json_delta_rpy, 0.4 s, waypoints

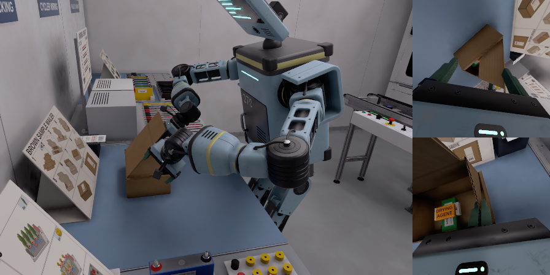R 486 -113 112, 75 0 -66, -4 -100 -4, 2. L 496 162 142, 27 -62 -74, 62 -47 62, 100. Base. Camera 571 1033 647, -25 -88 -40, -97 24 5

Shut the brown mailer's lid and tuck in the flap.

{"right": {"position": {"x": 1.1, "y": -0.4, "z": -3.1}, "rotation": {"roll": -0.3, "pitch": 0.7, "yaw": -0.2}, "grip": 0.03}, "left": {"position": {"x": 10.1, "y": -18.2, "z": -4.3}, "rotation": {"roll": -9.1, "pitch": 6.8, "yaw": 2.5}}, "base": {"forward": -0.1, "left": 0.0, "turn_left": 0.0}}
